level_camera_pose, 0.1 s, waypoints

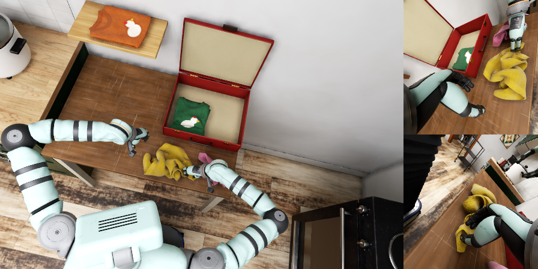R 101 1216 299, 0 100 0, -95 -1 31, 20, tips 13 25 104, 18 57 105, 3 59 105. L -130 1052 389, -14 98 -15, -67 -20 -71, 44, tips 13 -11 105, 17 -68 105, 3 -68 106. Base. Camera 2036, 11 92 38, 99 -12 0
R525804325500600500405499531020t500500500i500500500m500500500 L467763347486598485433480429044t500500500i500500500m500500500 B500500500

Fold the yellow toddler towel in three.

R526804325499600500405499532000t502519493i499487496m500494498 L468763347 B499500500
